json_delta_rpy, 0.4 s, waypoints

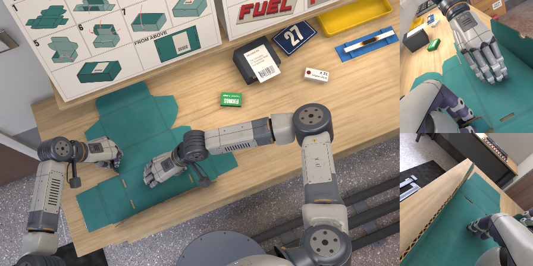R 439 -8 14, 2 4 -100, 6 100 4, 96, tips 15 -14 122, 21 106 124, 4 105 125, -13 107 122, -28 104 102. L 549 122 54, -20 1 -98, 9 100 0, 0, tips 16 -39 124, 22 -51 126, 5 -52 125, -13 -51 122, -28 -49 109. Base. Camera 220 -25 1332, 22 -11 -97, -48 -87 -1

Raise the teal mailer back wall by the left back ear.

{"right": {"position": {"x": -2.5, "y": -7.6, "z": -18.3}, "rotation": {"roll": -2.0, "pitch": 1.1, "yaw": 0.1}, "grip": 0.94, "thumb": {"thumb_x": -0.3, "thumb_y": 6.3, "thumb_z": 1.5}, "index": {"index_x": 0.0, "index_y": -0.1, "index_z": 0.0}, "middle": {"middle_x": 0.2, "middle_y": -18.9, "middle_z": 3.1}, "ring": {"ring_x": 0.0, "ring_y": -0.1, "ring_z": 0.0}, "little": {"little_x": 0.0, "little_y": -0.1, "little_z": 0.0}}, "left": {"position": {"x": -20.2, "y": -0.3, "z": 3.2}, "rotation": {"roll": 3.6, "pitch": -9.4, "yaw": 0.4}, "thumb": {"thumb_x": 2.7, "thumb_y": -27.0, "thumb_z": -12.0}, "index": {"index_x": -2.9, "index_y": 15.6, "index_z": -7.1}, "middle": {"middle_x": 0.2, "middle_y": 5.2, "middle_z": -2.4}, "ring": {"ring_x": 0.6, "ring_y": 5.2, "ring_z": -2.1}, "little": {"little_x": 0.1, "little_y": 0.0, "little_z": 0.0}}, "base": {"forward": 0.0, "left": 0.1, "turn_left": 0.0}}
